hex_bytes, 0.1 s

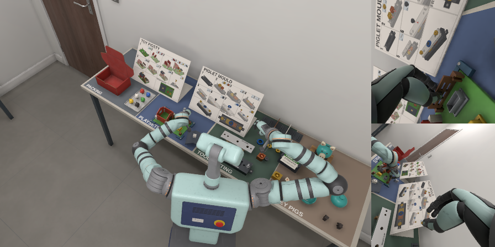R 374 1088 790, 1 91 42, -40 -38 83, 13, tips 12 26 105, 18 52 105, 3 53 105. L 17 1375 1096, -28 89 36, -55 16 -82, 0, tips 13 -32 104, 17 -43 106, 3 -45 105. Base. Camera 1420, 2 80 60, 100 -2 0

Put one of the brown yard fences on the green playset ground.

800800800800800800D3080080080080080080080080080080B804812800800800FFF7EC84D8267FD7CE8157FE7DC81E800800800
